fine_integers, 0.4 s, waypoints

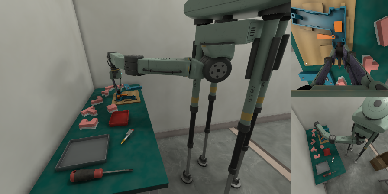R 381 -636 66, 0 -1 -100, 81 -58 0, 19. Base. Camera 828 260 414, -57 -72 -41, -76 65 -7
38082,-63556,6557,27881,14372,-40,1927,0,0,0

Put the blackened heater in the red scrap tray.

39651,-60989,10397,29570,5120,303,1075,0,0,-1
